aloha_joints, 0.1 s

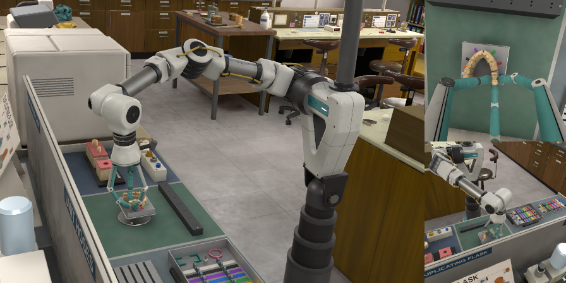R joints 110 4 -126 51 -55 82 144, 648 11 68, -9 -8 -99, 29 95 -10, 6, tips 0 -12 198, 9 5 197, -6 2 198. Torso joints 312. Base. Camera 876 1207 784, -33 -86 -39, -94 33 8
[1.926, 0.077, -2.207, 0.898, -0.958, 1.428, 2.513, 0.04, 0.000, -0.012, 0.198, 0.009, 0.005, 0.197, -0.006, 0.002, 0.198, 0.312, 0.000, 0.000, 0.000]

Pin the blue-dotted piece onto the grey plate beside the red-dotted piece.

[1.927, 0.080, -2.206, 0.904, -0.959, 1.426, 2.516, 0.00, 0.000, -0.013, 0.198, 0.008, 0.005, 0.198, -0.006, 0.001, 0.198, 0.312, 0.000, 0.000, 0.000]
